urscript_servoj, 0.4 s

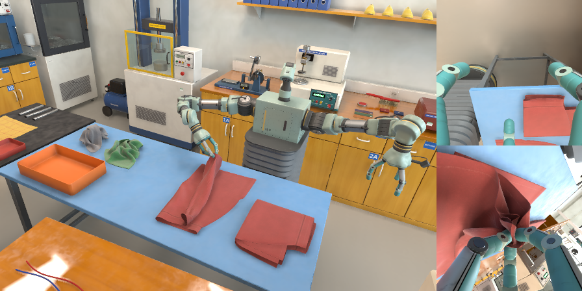R joints 69 75 -63 120 -83 70 107, 420 -225 115, 16 71 -68, -9 70 71, 4, tips 0 -1 147, 10 10 146, -12 8 144. L joints 133 64 -111 65 -143 150 -32, 443 563 268, 0 0 -100, 87 50 0, 118, tips 0 67 147, 58 -34 147, -58 -33 147. Torso joints 247. Base. Camera 1614 378 940, -78 -38 -50, -46 89 5
servoj([1.2027, 1.3052, -1.1056, 2.0871, -1.4462, 1.2273, 1.8605]) # right
rq_move(248) # right
set_thumb([0.000, -0.001, 0.147]) # right
set_index([0.010, 0.010, 0.146]) # right
set_middle([-0.012, 0.008, 0.144]) # right
servoj([2.3140, 1.1097, -1.9352, 1.1390, -2.4937, 2.6159, -0.5578]) # left
rq_move(44) # left
set_thumb([0.000, 0.067, 0.147]) # left
set_index([0.058, -0.034, 0.147]) # left
set_middle([-0.058, -0.033, 0.147]) # left
set_torso([0.247])
set_base([0.000, 0.000, 0.0000])

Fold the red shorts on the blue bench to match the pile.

servoj([1.1867, 1.3549, -1.0980, 2.0682, -1.4087, 1.2394, 1.7967]) # right
rq_move(182) # right
set_thumb([0.000, 0.031, 0.119]) # right
set_index([-0.026, -0.016, 0.110]) # right
set_middle([0.021, -0.012, 0.115]) # right
servoj([2.3144, 1.1093, -1.9355, 1.1404, -2.4942, 2.6167, -0.5570]) # left
rq_move(43) # left
set_middle([-0.058, -0.034, 0.147]) # left
set_base([-0.001, 0.010, 0.0122])
